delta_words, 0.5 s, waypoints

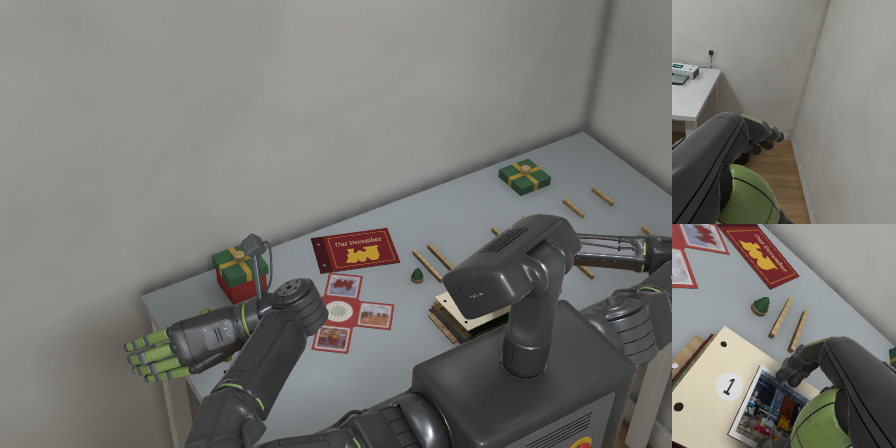R 304 1392 1442, 1 100 0, -50 0 87, 57, tips 14 11 125, 24 82 125, 7 85 125, -10 43 56, -22 42 51. L -253 1035 980, -60 62 50, 73 17 67, 96, tips 15 12 123, 21 -106 124, 4 -106 125, -13 -107 122, -28 -104 102. Base. Camera 2250, 0 64 77, 100 0 0

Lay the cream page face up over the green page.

R left 6 down 3 near 2 tipaway 0 close 15t502522497i499489499m499488498r500500500l501500501 L right 0 B500500500
